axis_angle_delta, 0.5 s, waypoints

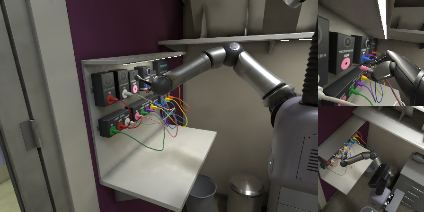R 611 -205 352, 73 -35 -59, -5 -89 46, 3, tips 13 28 105, 13 49 106, 6 37 54, -9 36 48. Base. Camera 192 539 534, 43 -85 -30, -90 -44 -4

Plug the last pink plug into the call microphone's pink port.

position: 1.9 0.1 -0.4; rotation: 0.39 0.45 -0.80 3.7; gripper: 0.1; thumb: 0.1 0.9 -0.2; index: 0.2 -0.9 -0.3; middle: 0.0 0.0 -0.1; ring: 0.0 0.0 0.0
